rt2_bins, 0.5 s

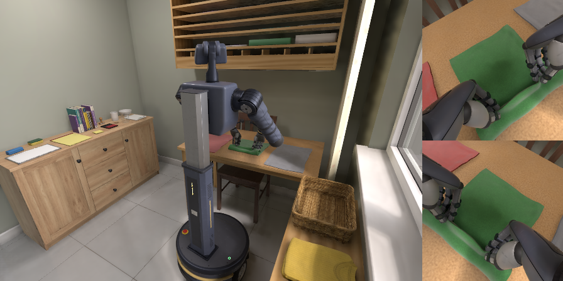R 488 -62 79, -56 15 -82, 82 27 -51, 0, tips 15 35 125, 21 50 125, 4 49 126, -13 47 122, -28 49 109. L 474 72 79, -51 -27 -82, -86 8 51, 1, tips 15 -36 126, 21 -52 126, 4 -52 126, -12 -47 121, -27 -49 109. Base. Camera -924 -710 788, 74 55 -39, 59 -81 -3

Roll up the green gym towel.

0 131 129 126 129 118 128 255 128 125 129 128 130 129 127 130 129 128 130 128 128 130 128 130 128 126 129 119 128 255 128 130 128 128 126 129 128 126 129 127 127 129 127 126 129 128 128 128
